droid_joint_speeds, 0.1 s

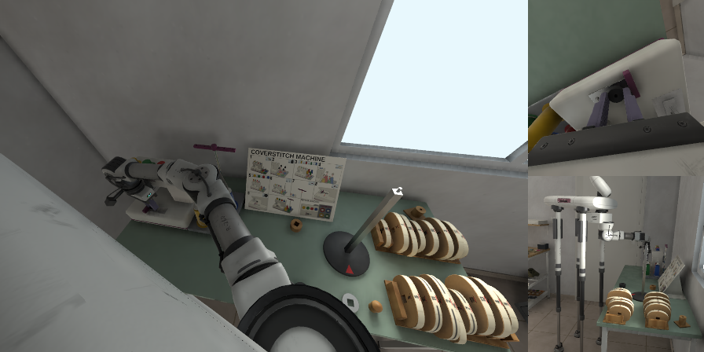R joints -53 87 -101 51 -89 80 -81, 393 663 857, 5 1 -100, -9 100 1, 26. Torso joints 687. Base. Head 29 46. Camera 241 39 1480, 61 33 -72, 48 -88 0

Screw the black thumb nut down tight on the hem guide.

[0.01, 0.01, -0.02, 0.03, 0.00, -0.02, 1.78, 0.80, 0.000, 0.000, 0.000, 0.00, 0.00, 0.00]
